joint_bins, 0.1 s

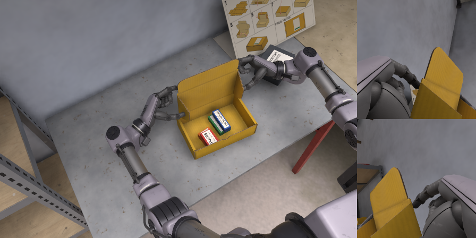R joints 30 7 61 107 -72 -45, 595 -60 182, -9 97 -24, 73 23 64, 49, tips 14 2 124, 24 89 126, 5 43 74, -11 40 66, -27 38 59. L joints 30 17 56 116 -76 -47, 592 151 181, -6 -97 -24, -74 20 -64, 49, tips 14 -3 124, 24 -90 125, 5 -44 74, -11 -40 66, -27 -38 59. Torso joints 519. Base. Camera 52 306 1028, 49 -13 -86, -38 -92 -8

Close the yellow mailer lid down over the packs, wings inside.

130 128 120 132 117 116 128 128 128 128 128 128 128 128 128 128 128 128 128 128 128 128 134 127 114 130 113 116 131 128 128 129 128 128 128 128 128 128 128 128 128 128 128 128 128 128 128 128
